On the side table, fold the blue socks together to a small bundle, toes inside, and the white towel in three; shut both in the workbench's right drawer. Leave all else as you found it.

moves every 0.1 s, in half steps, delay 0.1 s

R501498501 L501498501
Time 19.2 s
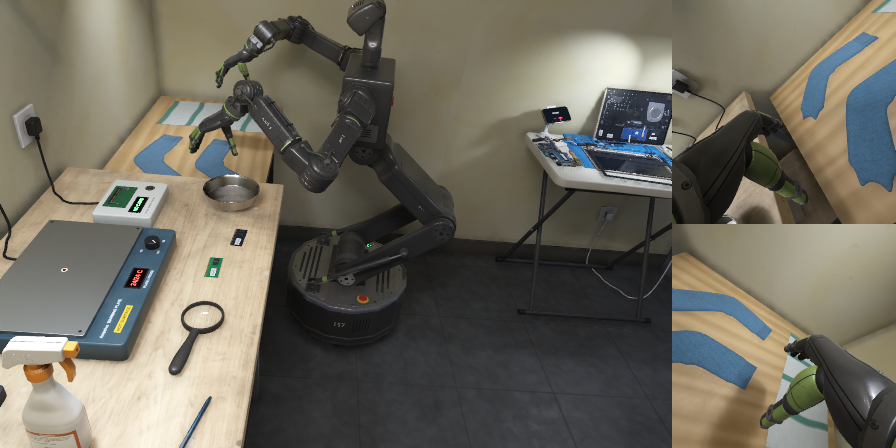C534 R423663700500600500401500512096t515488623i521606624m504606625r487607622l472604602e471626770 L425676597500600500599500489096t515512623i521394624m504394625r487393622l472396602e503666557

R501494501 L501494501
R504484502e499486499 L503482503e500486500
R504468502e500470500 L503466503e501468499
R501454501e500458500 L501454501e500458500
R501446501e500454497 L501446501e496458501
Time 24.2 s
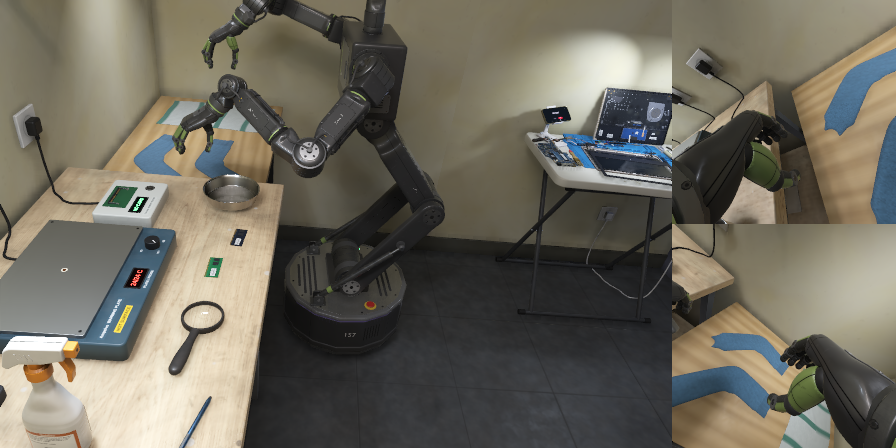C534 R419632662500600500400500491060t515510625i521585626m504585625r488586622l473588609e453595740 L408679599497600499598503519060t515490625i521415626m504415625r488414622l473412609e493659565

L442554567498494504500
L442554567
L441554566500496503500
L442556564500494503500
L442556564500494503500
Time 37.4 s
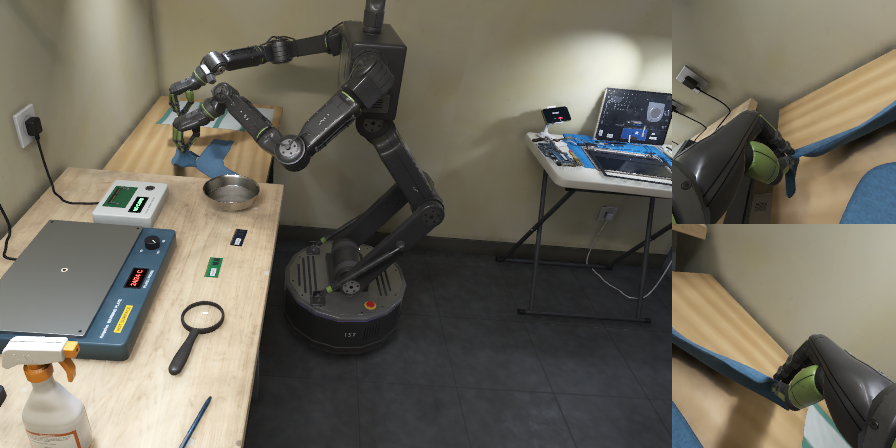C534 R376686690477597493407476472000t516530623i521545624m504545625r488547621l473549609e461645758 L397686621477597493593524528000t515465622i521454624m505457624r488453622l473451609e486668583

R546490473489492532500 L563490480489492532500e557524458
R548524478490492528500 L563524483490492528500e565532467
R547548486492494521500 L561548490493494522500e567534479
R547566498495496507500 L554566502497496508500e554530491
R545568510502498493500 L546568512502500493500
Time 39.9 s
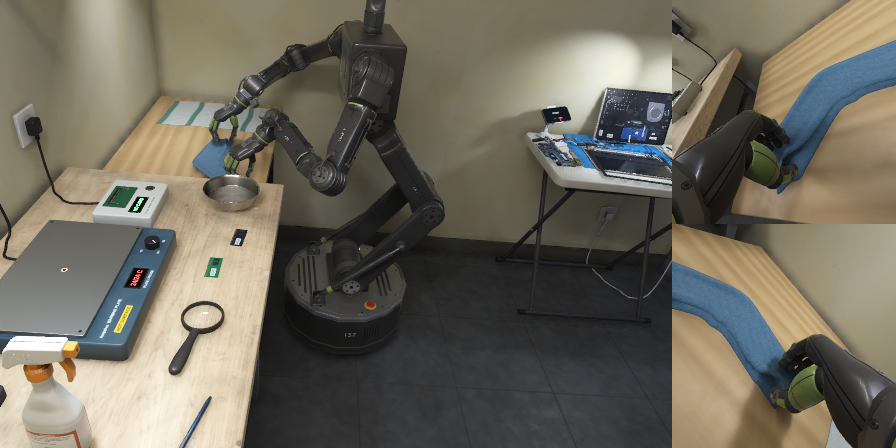C534 R416710696495600498406495466034t515522624i521572625m504571625r488572622l472573609e476653773 L441710629495600498594505534035t515478624i521429626m504428626r487428622l472426609e511682577

R517440528500502500500t500492500i500508500m500508500r500508500l500509500 L525446504500510500500t500508500i500492500m500492500r500492500l500492500
R494440541501506499500 L510452496500520500500
R480456554500510497500 L500472492499528501500
R475472561500510497500 L498490489500534503500
R473480568500512497500e516468529 L499496487501536501500
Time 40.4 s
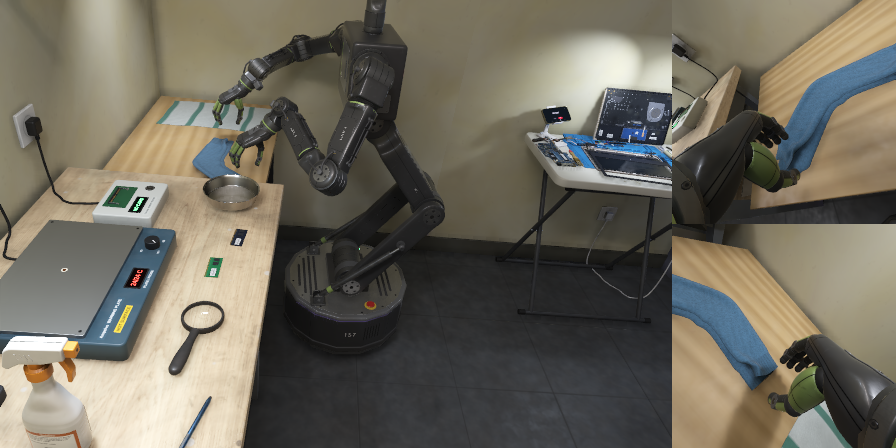C534 R415697708496600499404496472049t515515624i521579625m504579626r488580622l472582609e480645782 L444701628494600499599506515050t515485624i521421626m504420626r487420621l472419609e511677571

R473480568501512499500 L499498487501536501500
R471480568501512499500 L496498487500536503500
R472480567501512499500 L496498487500536503500
R471480568501512499500 L496498487501536501500
R471480568499512499500 L498500486501536501500
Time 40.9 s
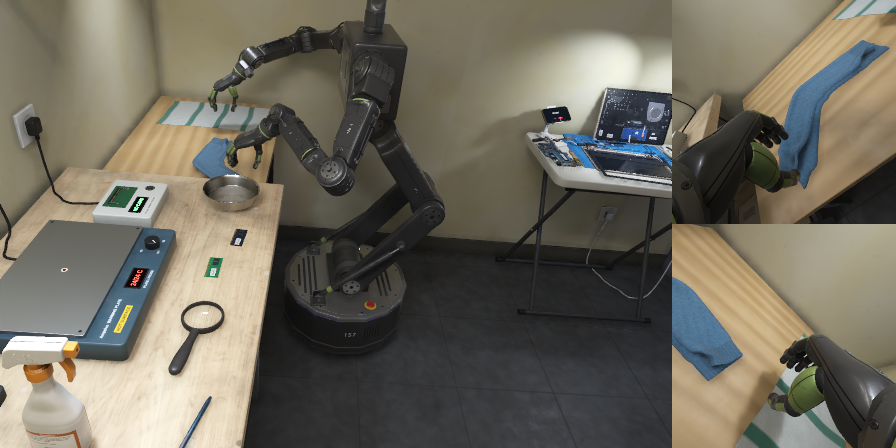C534 R407693727498600500401498483050t515515624i521579625m504579626r488580622l472582609e484638788 L443701625493600501598507481050t515485624i521421626m504420626r487420621l472419609e515668559

R472480567499512499500 L498498486501536501500
R472480567501512499500 L498498489501536501500
R472480570501512499500 L498498489501536501500
R472480567501512499500 L498498486501536504500e501458472
R472480567501512499500 L498498486501536504500
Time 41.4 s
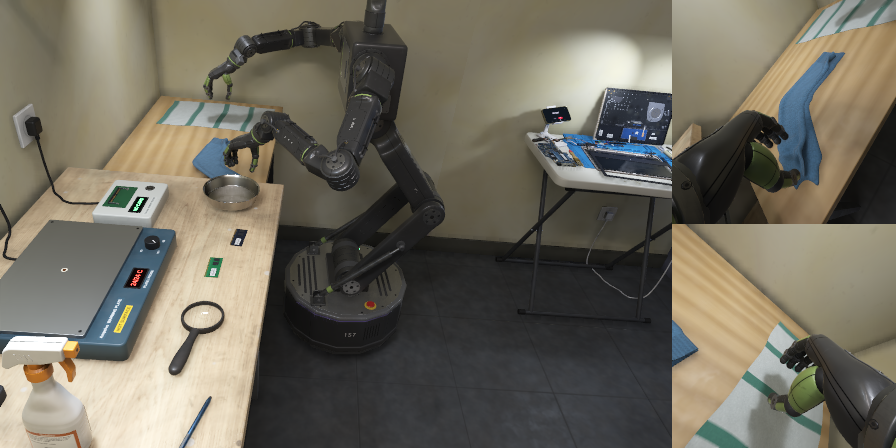C534 R399688745499600500400499494050t515515624i521579625m504579626r488580622l472582609e486635790 L441701622492600505586509449050t515486624i521421626m504420626r487420621l472419609e517658551

R475480564501510499500 L496498487501534501500
R486486540500506500500 L499498493501522501500
R495494513
hold
hold
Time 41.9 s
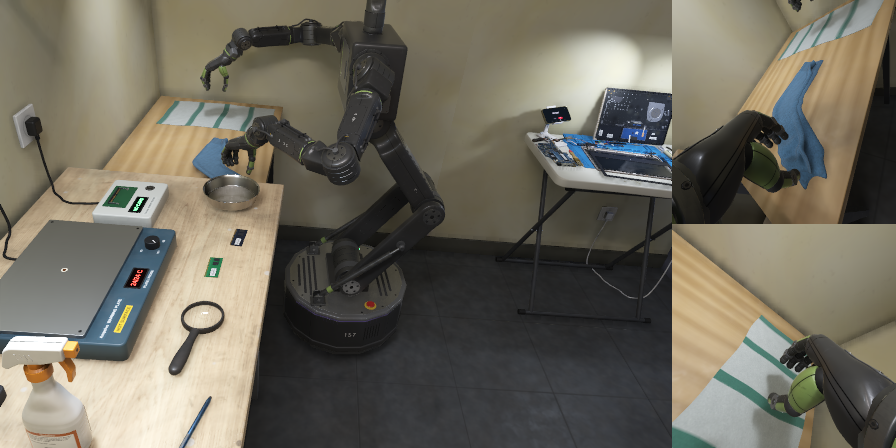C534 R395685754500600500400500499050t515515624i521579625m504579626r488580622l472582609e487633791 L441701620492599506576511436050t515486624i521421626m504420626r487420621l472419609e517654548

hold
hold
Re497492500
R501500499
hold
hold
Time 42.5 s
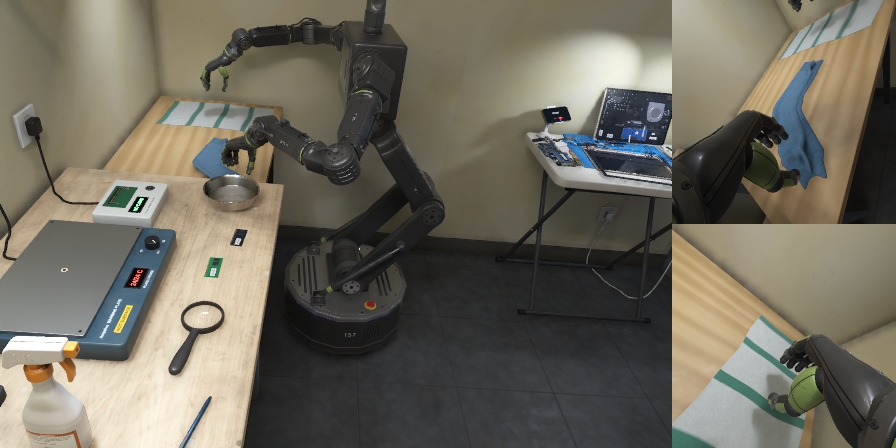C534 R395686754500600500400500499050t515515624i521579625m504579626r488580622l472582609e487633791 L441701620492599506576511436050t515486624i521421626m504420626r487420621l472419609e517654548

hold
L501542499500494500500
L500582500500488500500
L503580500500490500500
L501550499
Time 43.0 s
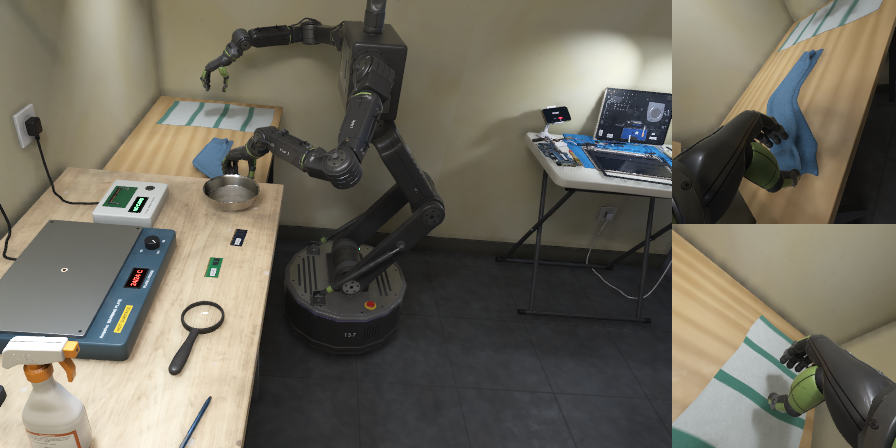C534 R395686754500600500400500499050t515515624i521579625m504579626r488580622l472582609e487633791 L441714620492599506580510441050t515486624i521421626m504420626r487420621l472419609e519659551

L501522499500498500500
hold
hold
hold
Lt500494500i500505500m500506500r500505500l500505500
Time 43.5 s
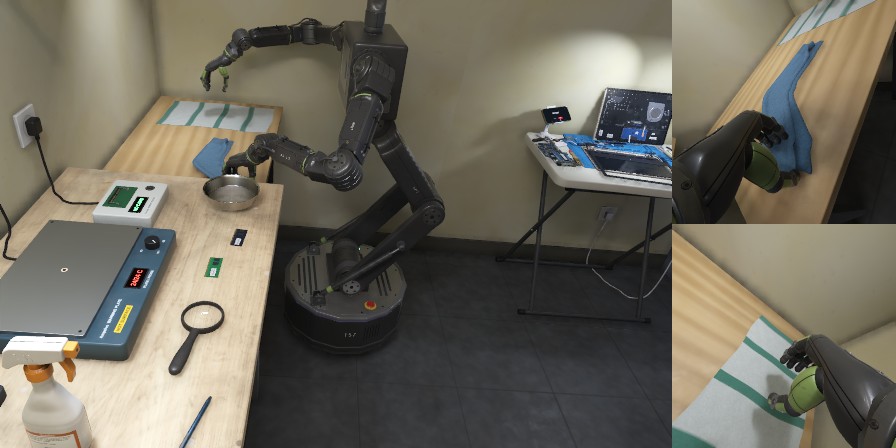C534 R395686754500600500400500499050t515515624i521579625m504579626r488580622l472582609e486633791 L441716620492600506580510441051t515486624i521421626m504420626r487420621l472419609e519660552

hold
Li500506500m500506500r500505500l500505500
Li500506500m500506500r500505500l500505500
Li500506500m500506500r500505500l500505500
Lt500499500i500506500m500506500r500505500l501505500
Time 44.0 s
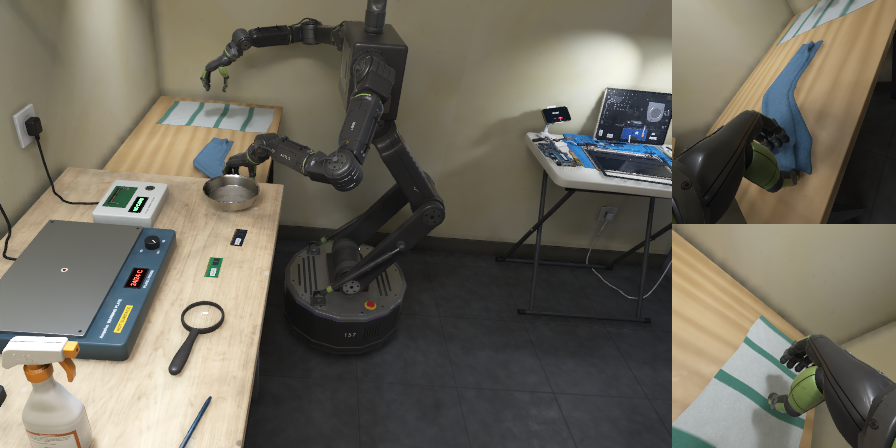C534 R395686754500600500400500499050t515515624i521579625m504579626r488580622l472582609e486633791 L441716620492600505580509441041t515485624i521429626m504429626r487428622l472427609e519660552

Li500507500m500506500r500505500l501505500
Li500507500m500506500r500505500l500505500
Li500507499m500506499r500505500l500505500
Li500507499m500506499r500505500l500505500
Li500506500m500506500r500505500l500505500
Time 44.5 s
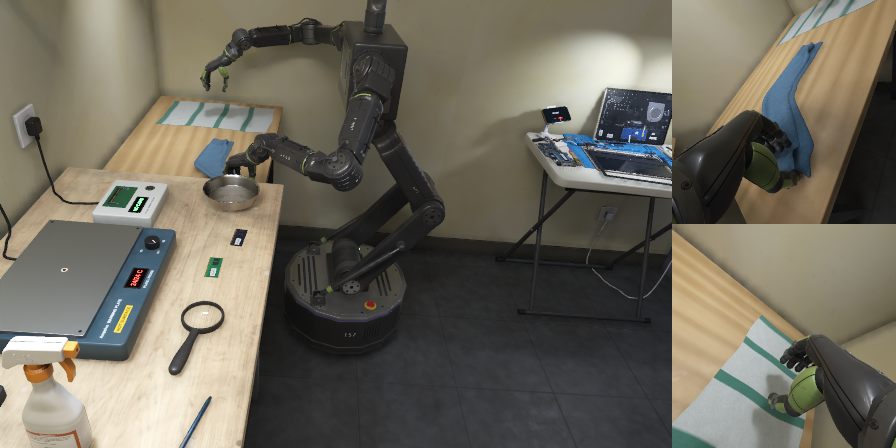C534 R395686754500600500400500499050t515515624i521579625m504579626r488580622l472582609e486633791 L441716620492600505580510441033t515486624i521439625m504438625r487435622l472434609e518660552

Li500505500m500505500r500505500l500505500
Li500505500m500505500r500505500l500505500
Li500506500m500506500r500505500l500505500
Li500506500m500505500r500505500l500505500
Li500506499m500506500r500505500l500505500
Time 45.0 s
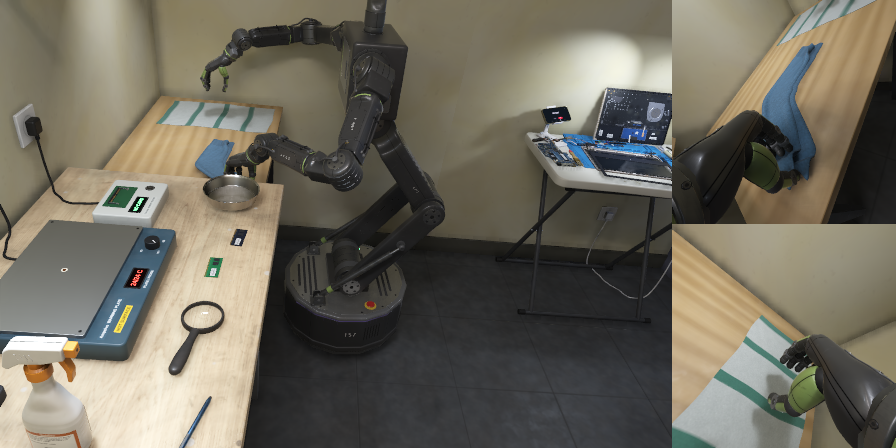C534 R395686754500600500400500499050t515515624i521579625m504579626r488580622l472582609e486633791 L441716620492600506580510441025t515486624i521447626m504446626r487443622l472442609e519660552

Li500506498m500506499r500505500l500505500
Lm500506500r500505500l500505500
Lt501485499i500504499m501502499r500507500l500506500
Lt503466492i499512495m501506496
Lt505451482i497520489m501510493
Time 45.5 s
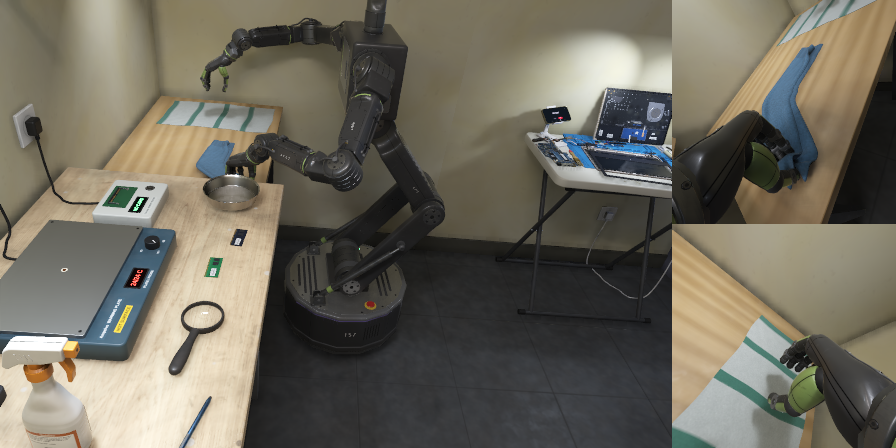C534 R395686754500600500400500499050t515515624i521579625m504579626r488580622l472582609e486633791 L441716620492600506580510441007t515475624i522455624m504452624r487452622l472450609e519661552

Lt505455479i496522487m501513494
Li494520488
Lt505459479i495523486
Lt505459479i496525486
Lm501511493
L499490501499502499500t505459478
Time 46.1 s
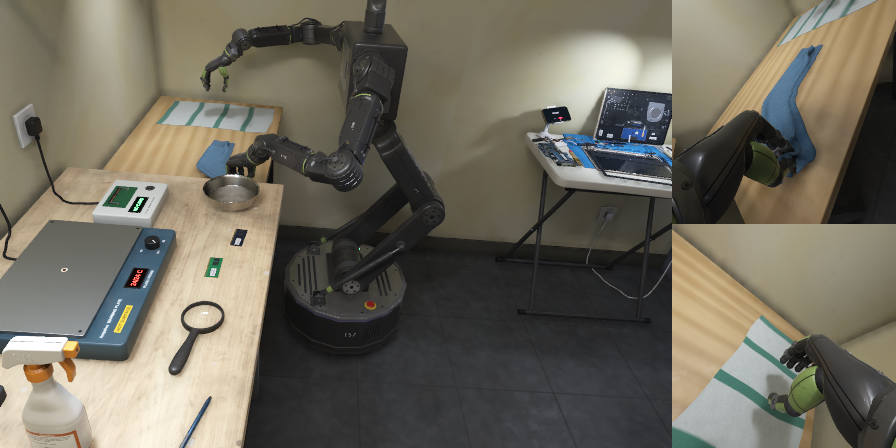C534 R395686754500600500400500499050t515515624i521579625m504579626r488580622l472582609e486633791 L441716620491599506580511441000t516468623i521452625m504455624r487453622l472451609e519661552

L494466511497506497500t506458478
L489444521496510496500
L486436524495512494500
L489448518496510496500
L498474510
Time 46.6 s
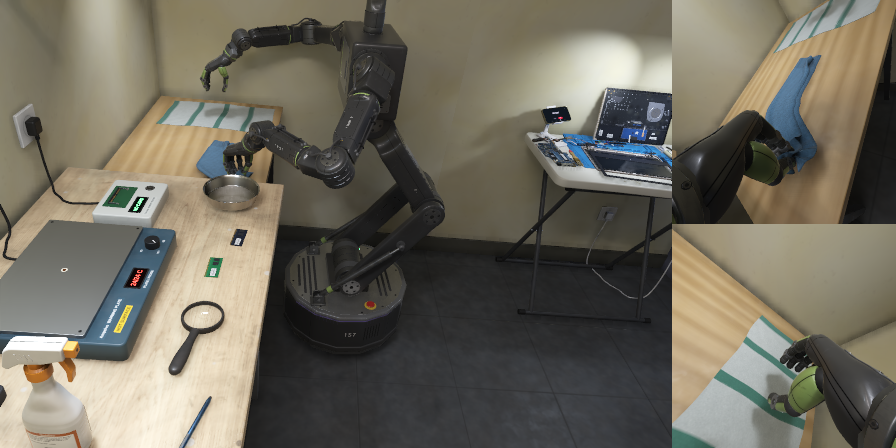C534 R395686754500600500400500499050t515515624i521579625m504579626r488580622l472582609e487633791 L438705624495600503576506435000t516467623i521452625m504455624r487453622l472451609e511658553

hold
hold
Lt505459477
hold
L497492506500504500500
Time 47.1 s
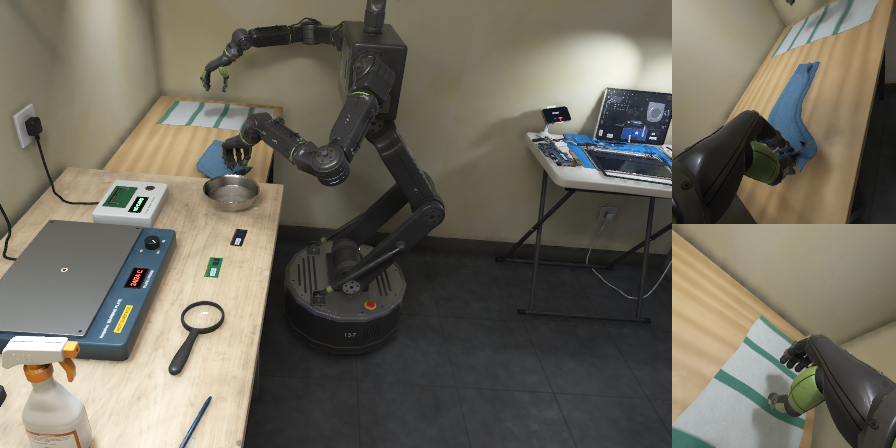C534 R395686754500600500400500499050t515515624i521579625m504579626r488580622l472582609e487633791 L438703625496600503575505435000t516467623i521452625m504455624r487453622l472451609e510658553

L483476529497518497500
L470462550496530496500
L464458561494534497500
L464466561496534498500
L467482561499534499500
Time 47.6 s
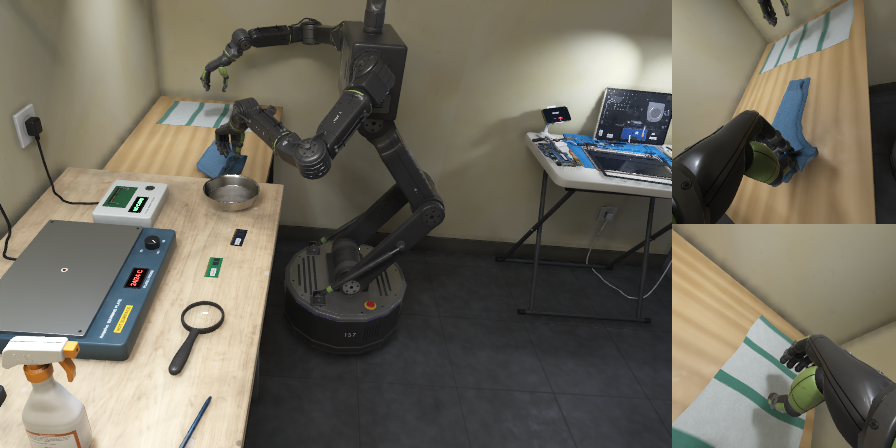C534 R395686754500600500400500499050t515515624i521579625m504579626r488580622l472582609e487633791 L430696637499600500557501418000t517466623i522451625m504455624r487453622l472451609e494657562

L467494561499534499500
L465506560500534500500
L464516561500534500500m501510494
L467526558500532500500
L468532557501530501500
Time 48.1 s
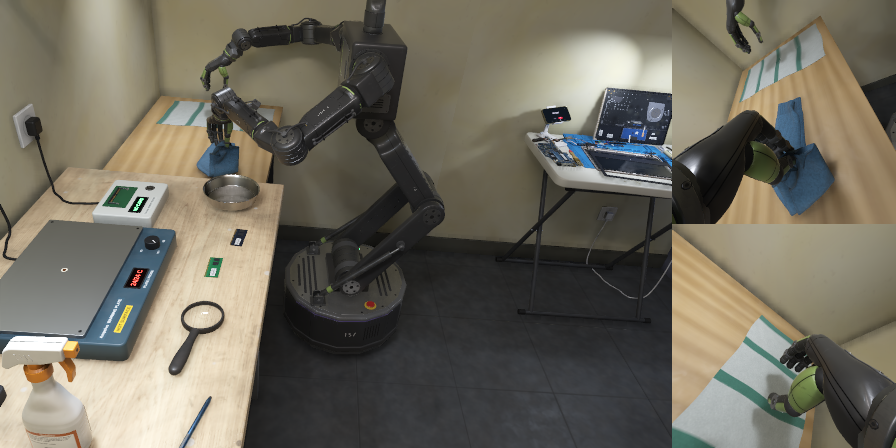C534 R395686754500600500400500499050t515515624i521579625m504579626r488580622l472582609e487632791 L420699654501600499529499404000t518466623i522451625m504456623r487453622l472451609e479657580

L474540546501526501500
L480544535500520503500
L483546526500516503500
L488542522501514501500t503462480i496526486m501508495r500499500l500499500
L494524511t501474489i498512494m500498498r500493501l499494501
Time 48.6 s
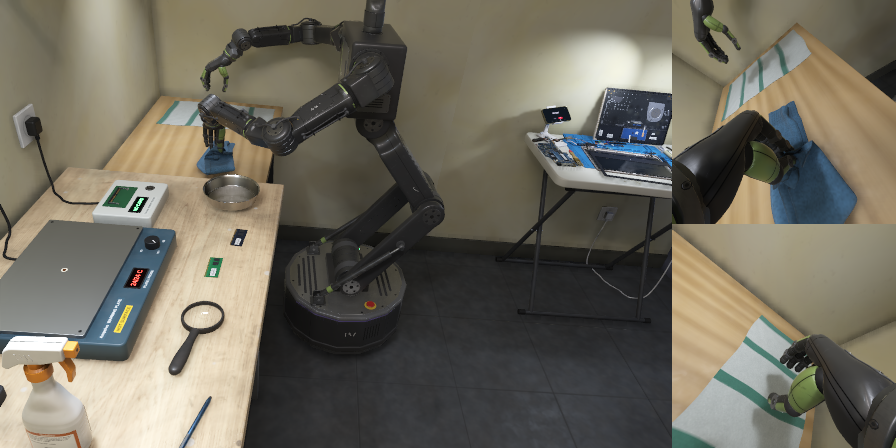C534 R395686754500600500400500499050t515515624i521579625m504579626r488580622l472582609e487632791 L414711664500600500511500401000t518465623i522450625m504457623r487453622l472451609e473659595

L500506503t498497499i499493499m500487501r499484501l499483501
Lt497511502i500482500m500476502r499481500l500480500
Lt497515502i500483499m500478501r501487499l501486499
Lt498516502i500485499m500484501r501491499l501493499
Lt499506501i500495500m500494501l501496499
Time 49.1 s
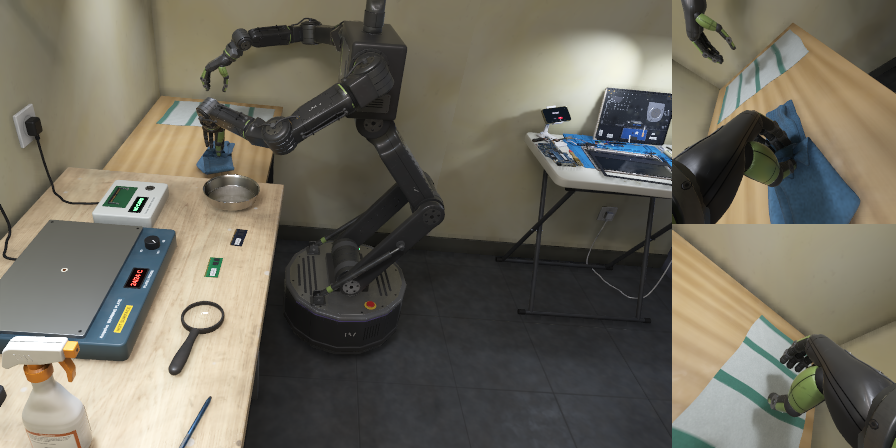C534 R395686754500600500400500499050t515515624i521579625m504579626r488580622l472582609e487632791 L414712664500600500510500400030t515475624i521431625m504431625r488433622l472431609e473660596

Lt500501500m500499500
L500492503m500501500
L491476517i500501500
R503496497 L484456523t500508500i500492500m500492500r500491500l500492500
R503498492500496500500 L487432509500496500500t500509500i500491500m500490500r500490500
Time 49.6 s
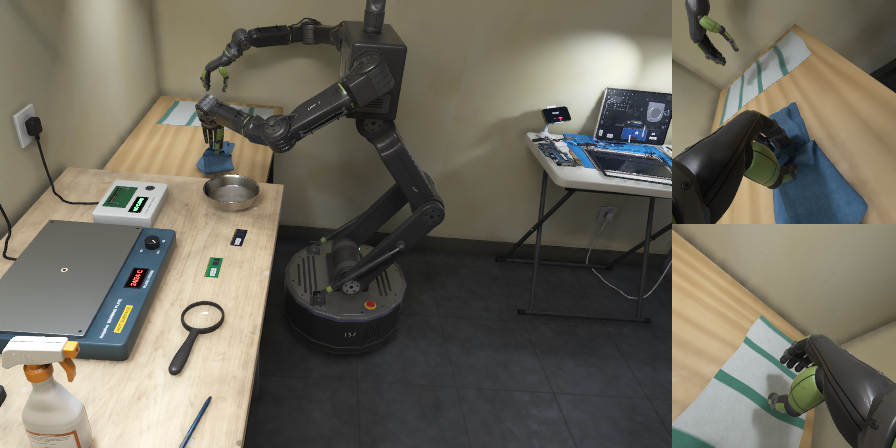C534 R395686754500600500400500499050t515515624i521579625m504579626r488580622l472582609e487632791 L412708667500600500510500400034t515478624i521429625m504429625r488429622l472427609e471657599

R508500482500490500500 L492422483500490500500t500508500i500492500m500492500l500493500
R514506462499478501500 L494436443500478500500l500496500e502474443
R519508447500466503500 L493452413500470500500
R519510441498462504500 L492460401500466500500
R518510443497462503500 L492462403500466500500
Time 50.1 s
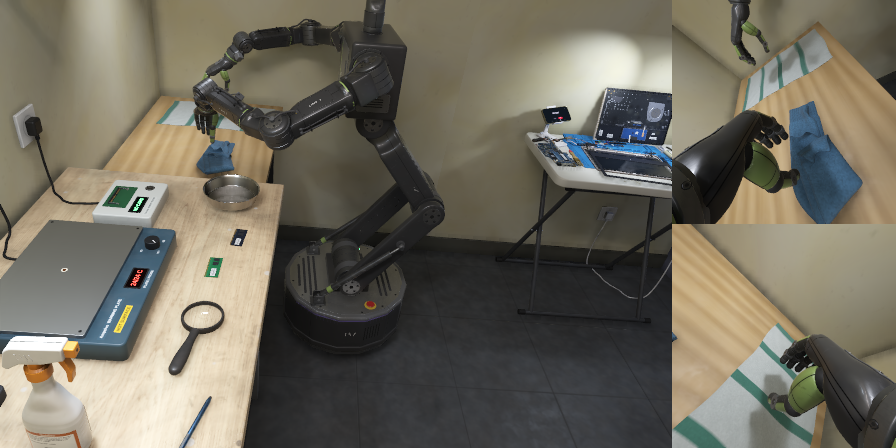C534 R398688744499600499403498477050t515515624i521579625m504579626r488580622l472582609e487634791 L409692652499600500530500405050t515485624i521421625m504421625r488421621l472418609e473652584

R519512444497462503500 L491464405500466500500
R519512444497464503500 L492464406500466500500
R519510444497464503500 L491464405500466500500
R518510443499462501500 L492464403500466500500
R519510444499464501500 L494464405500468500500
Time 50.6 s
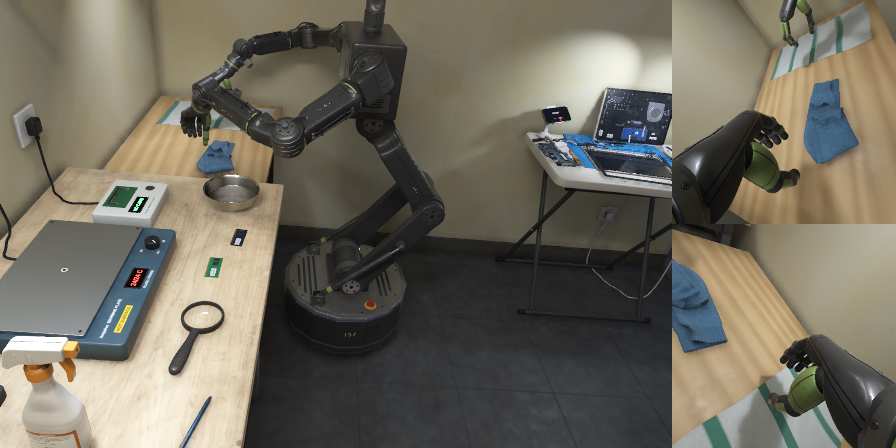C534 R402692729498600496417496444050t515515624i521579625m504579626r488580622l472582609e484637788 L406683627499600500559500419050t515485624i521421625m504421625r488421621l472418609e482648568

R518510445497464503500 L491464405499466499500
R519510444497462503500 L491464405499466499500
R519512444497462503500 L491464405500466500500e525472463
R518512443497464503500 L492464403500466500500
R518510445497464503500 L492464406500466500500
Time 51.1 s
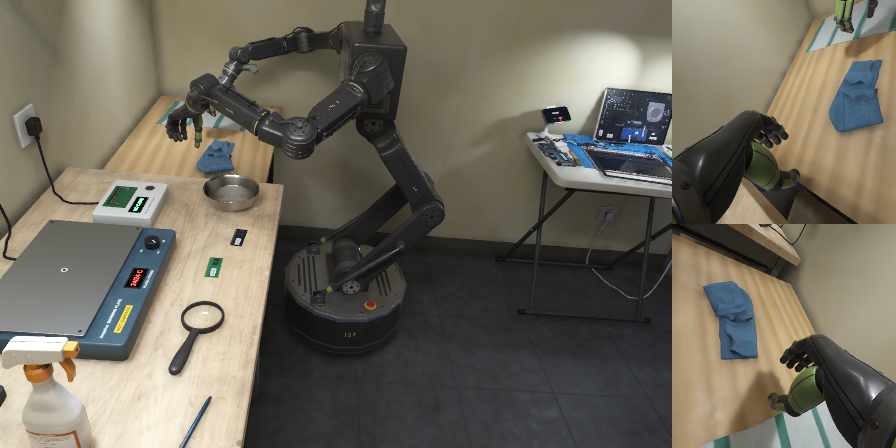C534 R407695714497600493441493420050t515515624i521579625m504579626r488580622l472582609e479641783 L404673601500600500581500442050t515485624i521421625m504421625r488421621l472418609e490642557

R518510445499464501500 L492464406500466500500
R518512445500462503500e473514468 L491464405500466500500
R518512445498462504500e472514466 L491464405500466500500
R518510445497464503500e476518465 L492464406500468500500
R519512444497464503500e473520459 L492462406497466500500
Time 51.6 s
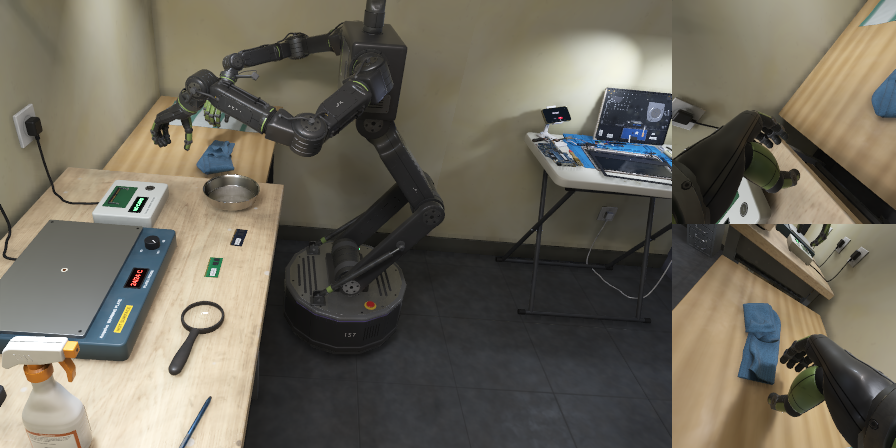C534 R411699698498600491472491404050t515515624i521579625m504579626r488580622l472582609e473645775 L401664575500600500595500470050t515485624i521421625m504421625r488421621l472418609e494636552

R516510452497468503500 L493466419497470500500
R509504475499480501500 L496480455500482500500
R505500493 L500494489
hold
R503498503
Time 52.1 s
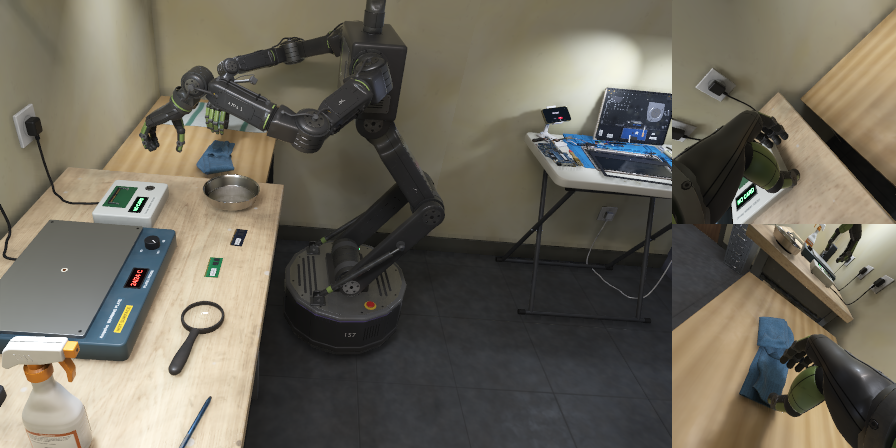C534 R413701692499599489487489401050t515515624i521579625m504579626r488580622l472582609e470648770 L400660564500600500599500484050t515485624i521421625m504421625r488421621l472418609e495633550

hold
hold
R500498503
R501498504 L503496503
hold
L503496503
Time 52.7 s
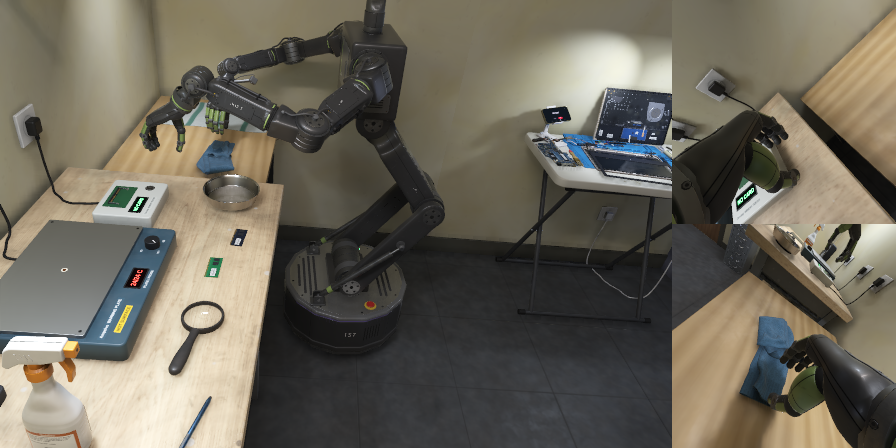C534 R413701692499599489487489401050t515515624i521579625m504579626r488580622l472582609e470647770 L400660564500600500599500484050t515485624i521421625m504421625r488421621l472418609e495633550

hold
R501498501
R493528504
R484570506
R487580507
R496558504
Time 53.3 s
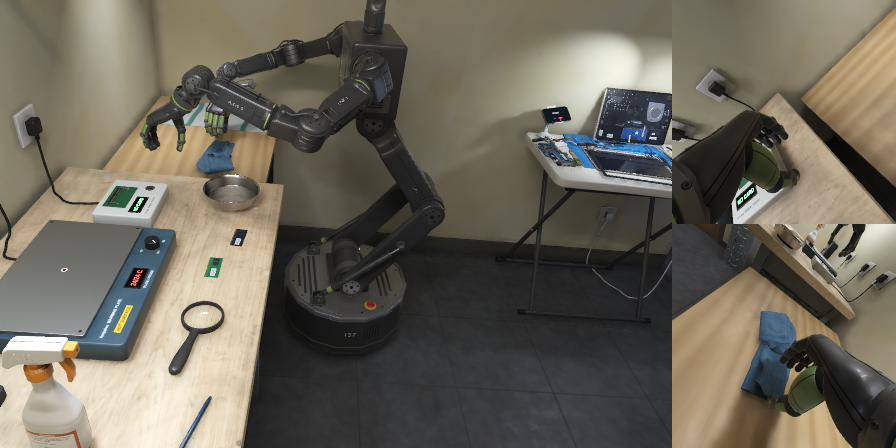C534 R411710693499599489487489401050t515515624i521579625m504579626r488580622l472582609e470653766 L400660564500600500599500484050t515485624i521421625m504421625r488421621l472418609e495633550

R500530503
hold
hold
hold
hold
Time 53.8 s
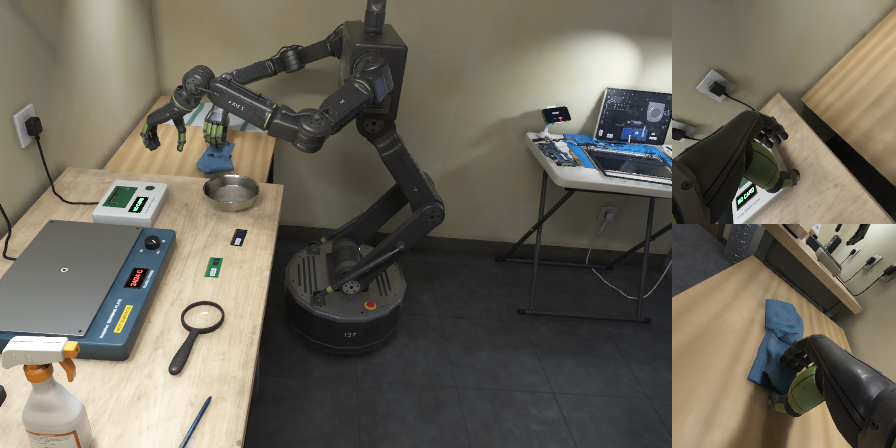C534 R410715693499599490487490401050t516515624i521579625m504579626r488580622l472582609e470654765 L400660564500600500599500484050t515485624i521421625m504421625r488421621l472418609e495633551

R504508502t499499501
Rt499505500i500495500m500495499r500495500l500496500
Rm500495500
Rt499505500i500495500m500495500r500495500l500496500
Ri500495500m500496500r500495500l500496500
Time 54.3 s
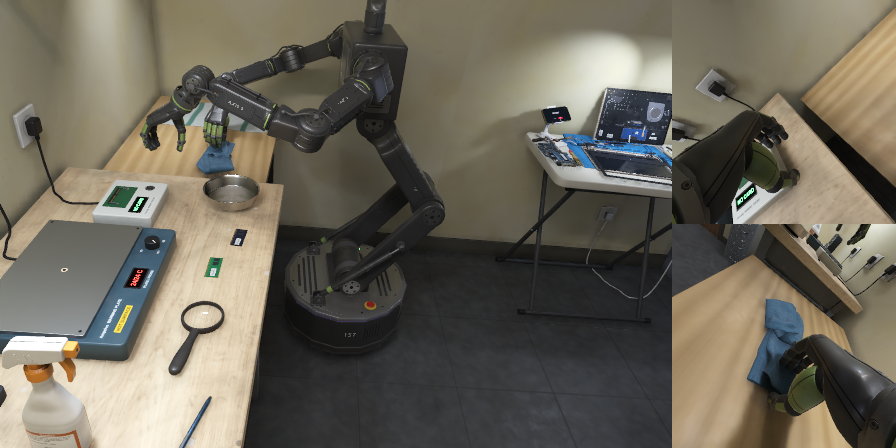C534 R410715693499600490487490401044t516516624i521575625m504574625r488575622l472578609e470654765 L400660564500600500599500484050t515485624i521421625m504421625r488421621l472418609e495633551

Rt499505500i500495500m500495500r500495500l500496500
Ri500495500m500495500r500495500l500496500
Rt499500500i500495500m500495500r500495500l500495500
Ri500495500m500495500r500495500l500495500
Ri500495500m500495500r500495500l501495500
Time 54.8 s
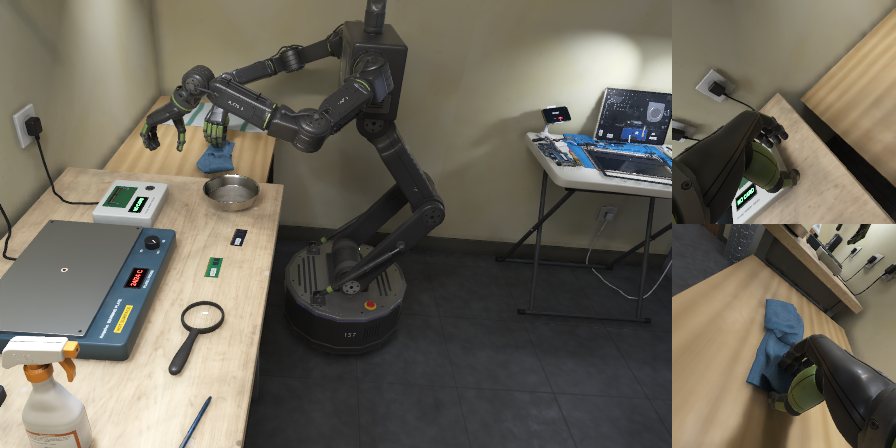C534 R410715693499600490487490401037t516515624i521567625m504567625r488567622l472571609e470654765 L400660564500600500599500484050t515485624i521421625m504421625r488421621l472418609e495633551

Ri500495500m500495500r500495500l501494500
Ri500495500m500495500r500495500l500495500
Ri500495500m500495500r500495500l500495500
Ri500495500m500495500r500495500l500495500
Ri500495500m500495500r500495500l500494500
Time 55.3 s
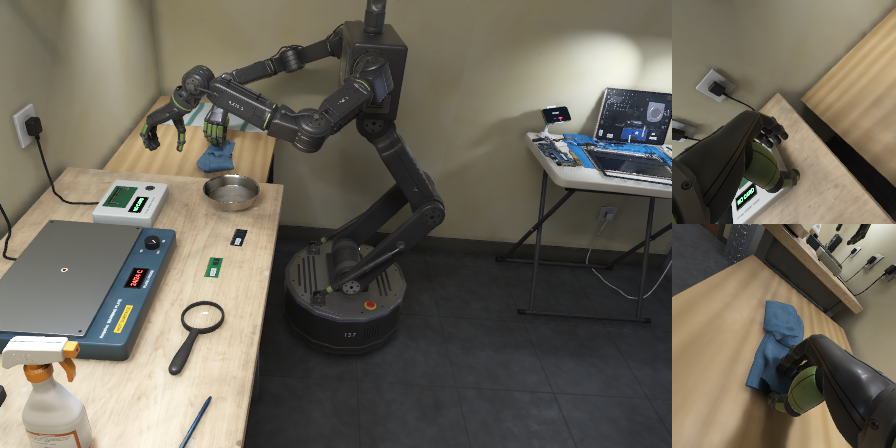C534 R410715693499600490487490401030t516515624i521560626m504560626r488560622l472563609e470654765 L400660564500600500599500484050t515485624i521421625m504421625r488421621l472418609e495633551

Ri500494500m500494500r500495500l500494500
Ri500494500m500494500r500495500l500494500
Ri500494500m500494500r500495500l500494500
Ri500493499m500494499r500495500l500494500
Ri500493498m500494499r500495500l500494500
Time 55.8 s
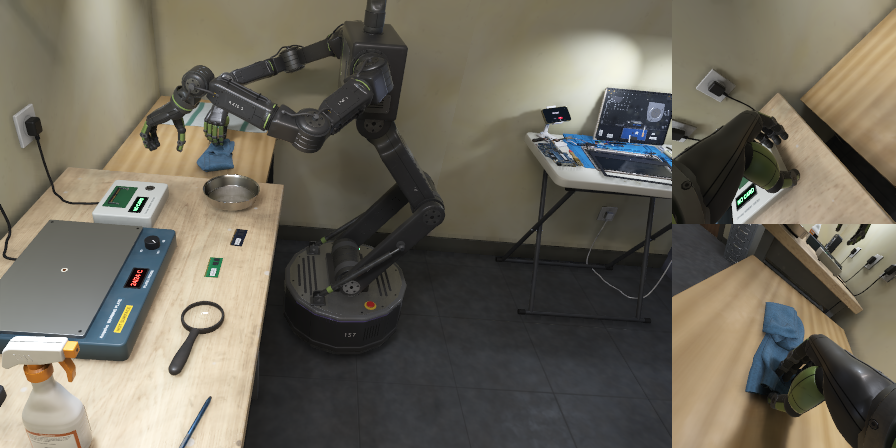C534 R410715693499599490487490401022t516515624i521552626m504552626r487552622l472554610e470654765 L400660564500600500599500484050t515485624i521421625m504421625r488421621l472418609e495633551

Rt499508500i500496499m500498499r500495500l501495500
Rt501527495i499490496m500495497
Rt503544486i498482491m501491495
Rt505549478i497476487m501487494
Rt505541480i497477487m501488495
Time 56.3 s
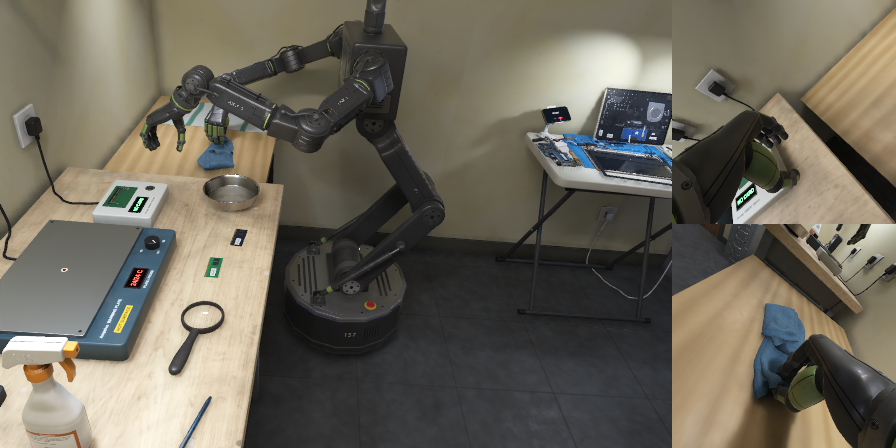C534 R410716693498599490487490401001t516530623i521546624m505546624r488547622l473549610e470654765 L400660564500600500599500484050t515485624i521421625m504421625r488421621l472418609e495633551

Rm500488494
Rt505543479
R503498500501500499500t505543478
R505476490504498499500m501488493
R504452480507496499500t505543477e480470496
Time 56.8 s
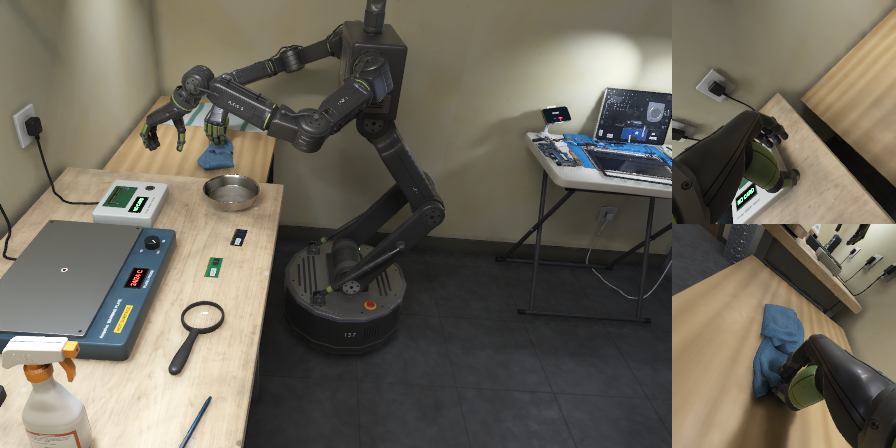C534 R410714692499600491487491401000t516531623i521546624m505546625r487547622l473549610e469654765 L400660564500600500599500484050t515485624i521421625m504421625r488421621l472418609e495633550

R502436476507496499500
R504440480506496500500
R503466489503498500500t505543477
hold
hold
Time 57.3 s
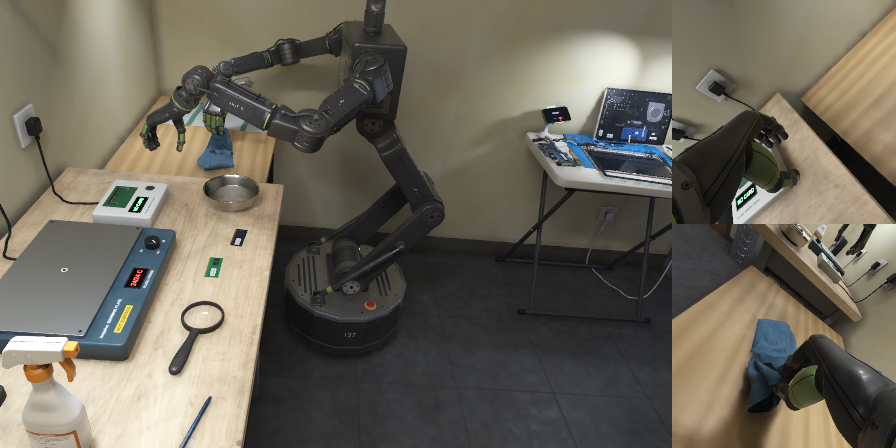C534 R410703688499600495490495401000t516531623i521547624m504546625r487547622l473549610e466648764 L400660564500600500599500484050t515485624i521421625m504421625r488421621l472418609e495633550

Rt505543477
hold
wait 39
R503470468503494500500
R504446434507486499500
R505448411507482499500
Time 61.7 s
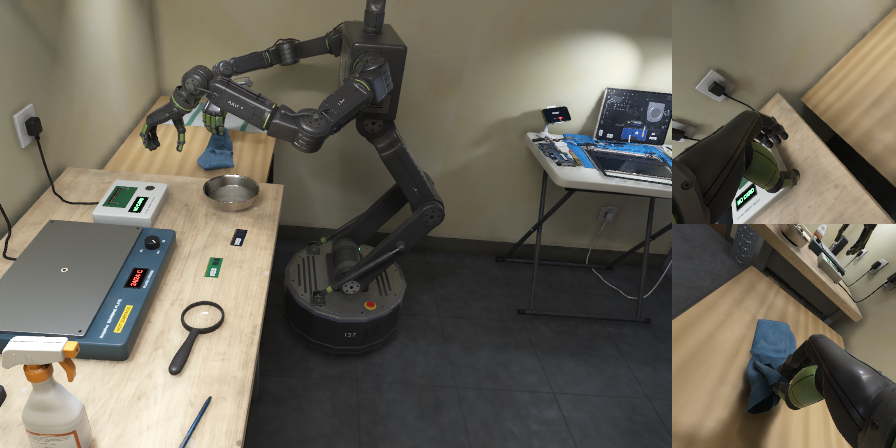C534 R410699684500600496493496400000t516532623i521547625m504546625r488547622l473549610e462646759 L400660564500600500599500484050t515485624i521421625m504421625r488421621l472418609e495633550

R505470405506482500500
R504498404504482502500e467494411
R503520410501482501500e475502408
R504534425500484500500
R505542444500488500500
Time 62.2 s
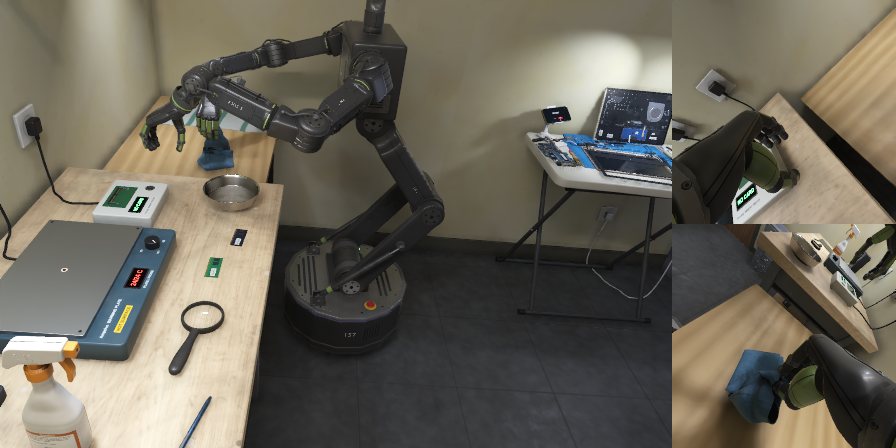C534 R411698659500600500510500400000t516532623i521547625m504546625r488547622l473549610e454645737 L400660564500600500599500484050t515485624i521421625m504421625r488421621l472418609e495633550

R505546455499490501500
R503544465499494501500t504542478m502488493
R502528482t503533486i498485492m501496496r499505501l498505500
Rt500510497i499505499m500512500r500511500l498511501
R503498503t499493501i500519501m500518501r499520500l500519500
